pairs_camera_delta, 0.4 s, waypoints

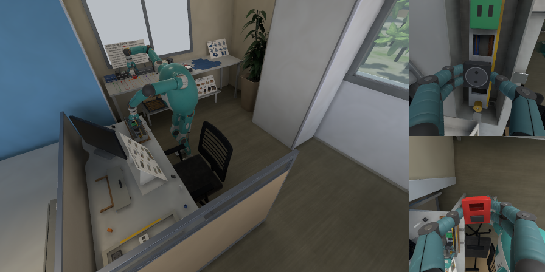R -759 -656 1842, 2 75 67, 78 -43 46, 42, tips 0 -30 145, 12 29 146, -12 29 146. L -653 -85 1617, -11 79 60, 84 -25 48, 42, tips 0 29 145, 12 -29 146, -12 -29 147. Base. Camera 1815, -3 -75 -66

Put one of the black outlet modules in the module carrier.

R: position x=+0 y=+0 z=+0 grip=-15 thumb thumb_x=+0 thumb_y=+29 thumb_z=-10 index index_x=+0 index_y=-23 index_z=-7 middle middle_x=+0 middle_y=-23 middle_z=-7 | L: position x=+6 y=+10 z=+7 rotation rx=-1.0 ry=+0.4 rz=-1.2 grip=-15 thumb thumb_x=+0 thumb_y=-29 thumb_z=-12 index index_x=+0 index_y=+23 index_z=-7 middle middle_x=+0 middle_y=+23 middle_z=-7 | base forward=+0 left=+0 turn_left=+0.0
